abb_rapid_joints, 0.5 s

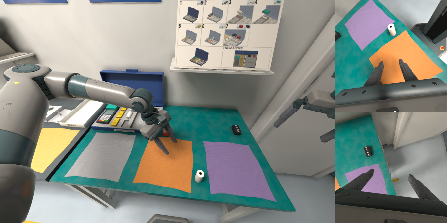R joints 106 78 -86 120 -86 102 -113, 479 -472 209, 15 -7 -99, -42 -91 0, 128. L joints 100 36 -103 129 96 -55 -33, 438 29 87, -8 -41 -91, -85 50 -16, 56. Torso joints 596. Base. Head 6 40. Camera 139 7 550, 76 8 -65, 11 -99 0
T_ROB_R: MoveAbsJ [106.5,78.4,-85.7,120.5,-85.9,102.2,-113.2], vmax, fine, tool0;
T_ROB_R: g_MoveTo 128.0;
T_ROB_L: MoveAbsJ [99.7,36.4,-103.2,129.0,95.8,-54.8,-32.8], vmax, fine, tool0;
T_ROB_L: g_MoveTo 56.5;
Set_torso [595.8];
Set_base [0.0,0.0,0.0];
Set_head [6.1,40.1];

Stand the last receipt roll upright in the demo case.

T_ROB_L: MoveAbsJ [92.5,29.5,-102.2,133.1,87.5,-42.9,-8.1], vmax, fine, tool0;
Set_base [0.1,0.1,0.0];
Set_head [6.0,40.0];
